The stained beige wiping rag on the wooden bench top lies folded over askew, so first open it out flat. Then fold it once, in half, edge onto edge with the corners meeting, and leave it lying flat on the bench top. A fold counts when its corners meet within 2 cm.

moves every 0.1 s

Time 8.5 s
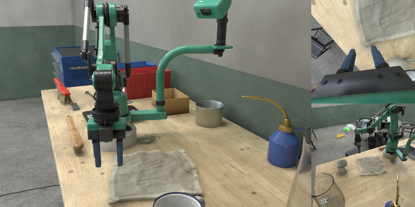C517 R474580392500600500600500508036

R500500500500500500500
hold
R500504499
R501513498500499500500
R502522496
R502530496500498500500
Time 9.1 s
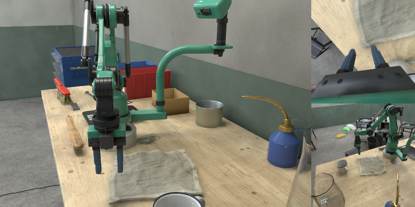C517 R474585391500600500600500509036

R502533496500498500500
R501530498500498500500
R500525499
R500517500
R501510500500500500490
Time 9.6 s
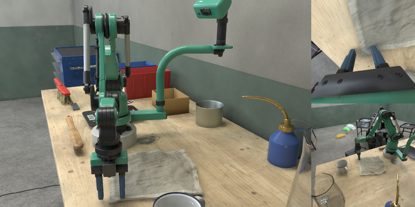C517 R475600390500600500599500511036

R503505500
R504502500500500500481
R505500500
R505500501500500500490
R505500501500500500492
